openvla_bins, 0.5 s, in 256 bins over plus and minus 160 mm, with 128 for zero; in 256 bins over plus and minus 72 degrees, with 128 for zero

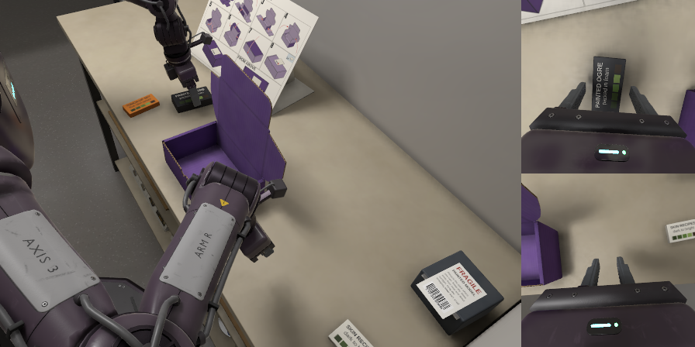R 1 134 810, 32 43 85, 53 66 -53, 32. L -202 -235 1220, 11 58 81, 44 70 -56, 82. Base. Camera 1665, 6 -65 -76

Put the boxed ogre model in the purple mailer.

128 128 128 128 128 128 73 129 139 143 128 128 128 81 128 128 128
